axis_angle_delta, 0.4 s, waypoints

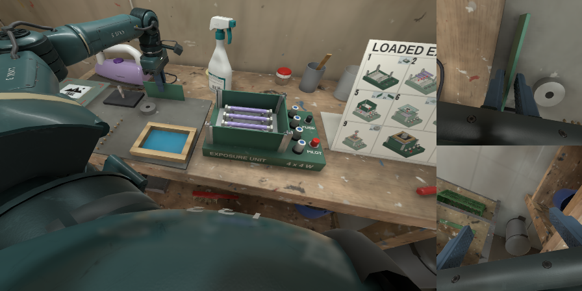R 290 -367 162, 1 -1 -100, 49 87 0, 110. L 451 569 64, 0 0 -100, -90 -43 0, 16. Base. Head 36 50. Camera 92 45 429, 52 38 -77, 59 -81 0

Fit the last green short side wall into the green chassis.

right position: 0.0 0.0 0.0
left position: 0.1 -0.1 0.0; gripper: 0.0
base: 0.0 0.0 0.0
head: -0.2 0.0
